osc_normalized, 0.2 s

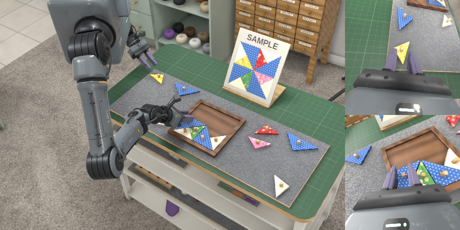R 297 -40 64, 61 52 -59, 65 -76 0, 29. L 104 301 72, 60 -50 -62, -64 -77 0, 30. Base. Camera 420 -1189 1217, -12 70 -70, 99 7 -9

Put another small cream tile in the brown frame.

[0.150, -0.164, 0.065, -0.001, -0.001, 0.014, 0.37, 0.000, 0.000, 0.000, 0.000, 0.000, 0.000, 0.35, 0.000, 0.000, 0.000]
